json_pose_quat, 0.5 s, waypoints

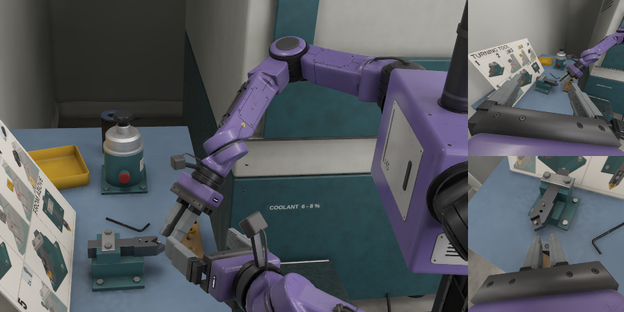R 544 -48 58, 49 46 -74, 68 -73 0, 18. L 479 255 273, 52 -83 -18, -85 -49 -18, 94. Camera 485 984 842, -5 -87 -50, -100 1 7
{"right": {"position": [0.544, -0.048, 0.058], "rotation": [0.131, -0.868, -0.344, -0.335], "gripper": 0.018}, "left": {"position": [0.479, 0.255, 0.273], "rotation": [0.259, 0.637, -0.432, 0.585], "gripper": 0.094}}

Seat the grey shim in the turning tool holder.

{"right": {"position": [0.542, -0.052, 0.080], "rotation": [0.060, -0.918, -0.157, -0.358], "gripper": 0.015}}
